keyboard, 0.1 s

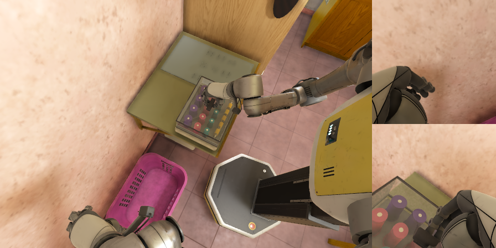R 134 787 412, 0 100 1, -89 -1 46, 14, tips 16 34 134, 26 64 135, 7 64 135, -11 46 60. L -179 570 -39, 0 100 0, 94 0 -35, 104, tips 9 10 133, 25 -112 135, 6 -113 135, -11 -113 131. Base. Camera 950, 3 93 37, 100 -3 0

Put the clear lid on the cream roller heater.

R> f2 x14
